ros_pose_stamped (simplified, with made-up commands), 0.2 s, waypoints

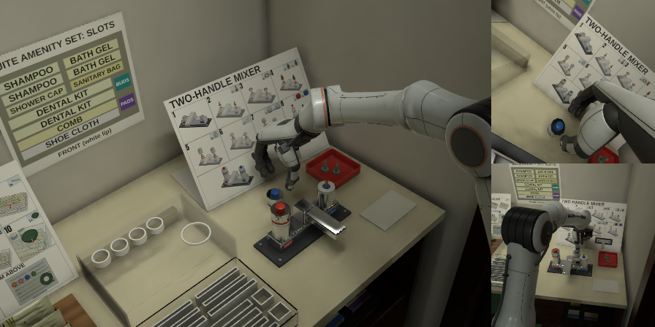R 739 -80 78, -1 0 -100, 100 2 -1, 58, tips 21 27 176, 34 106 178, 9 106 178, -14 57 94, -31 56 85. Base. Camera -11 595 964, 61 -47 -64, -64 -76 -6
pose: {position: {x: 0.7395, y: -0.0802, z: 0.0784}, orientation: {x: -0.702, y: -0.713, z: 0.003, w: 0.003}}
gripper: {position: 0.0576}
thumb: {thumb_x: 0.0215, thumb_y: 0.0269, thumb_z: 0.1765}
index: {index_x: 0.0337, index_y: 0.1059, index_z: 0.1782}
middle: {middle_x: 0.0089, middle_y: 0.1056, middle_z: 0.1782}
ring: {ring_x: -0.0144, ring_y: 0.0574, ring_z: 0.0938}
little: {little_x: -0.0307, little_y: 0.0555, little_z: 0.0846}
base: {forward: 0.0000, left: 0.0000, turn_left: 0.000}

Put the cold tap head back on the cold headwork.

pose: {position: {x: 0.7359, y: -0.0691, z: 0.0461}, orientation: {x: -0.701, y: -0.713, z: 0.004, w: 0.005}}
gripper: {position: 0.0574}
thumb: {thumb_x: 0.0216, thumb_y: 0.0269, thumb_z: 0.1765}
middle: {middle_x: 0.0090, middle_y: 0.1055, middle_z: 0.1782}
ring: {ring_x: -0.0145, ring_y: 0.0575, ring_z: 0.0937}
little: {little_x: -0.0304, little_y: 0.0555, little_z: 0.0847}
